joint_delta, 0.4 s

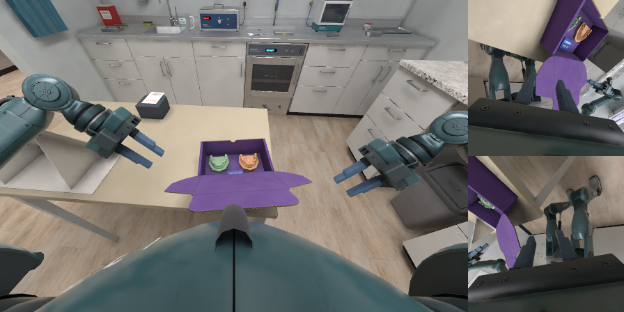R joints -2 76 2 116 116 -86 52, 321 -288 941, -12 64 -76, -47 -71 -52, 40. L joints 41 63 -31 115 112 -88 59, 374 208 989, -10 -65 -76, 30 -74 59, 40. Torso joints 371. Base. Head 0 49. Camera 108 0 1296, 66 0 -75, 0 -100 0

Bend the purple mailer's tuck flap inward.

R392348579437626548458500 L215585662550748729417500 B500500500 E501500
